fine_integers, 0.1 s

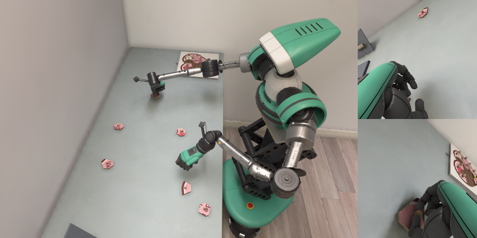R 620 -387 835, 0 0 -100, -30 -95 0, 2, tips 18 34 106, 19 57 108, 6 44 71, -10 40 63, -21 39 57. L 520 196 871, 0 -1 -100, -99 -12 0, 10, tips 18 -29 107, 17 -66 108, 6 -43 74, -10 -40 66, -21 -39 59. Base. Camera 675 952 1942, -10 -70 -70, -99 14 0
62036,-38682,83534,31038,-4716,-3,152,1762,3358,10580,1850,5663,10771,615,4357,7103,-992,3999,6302,-2096,3894,5692,52021,19552,87098,23431,-20852,150,1046,1775,-2886,10682,1742,-6553,10796,604,-4311,7415,-960,-3990,6567,-2100,-3933,5934,0,0,0

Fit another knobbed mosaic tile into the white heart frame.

61806,-39048,85692,31150,-3901,-7,41,1755,3627,10523,1950,5263,10671,613,4359,6868,-995,4006,6067,-2109,3894,5457,50724,25201,86957,26883,-16100,45,1093,1772,-2893,10681,1739,-6531,10785,600,-4325,7442,-964,-4033,6554,-2156,-3959,5911,-4,15,3
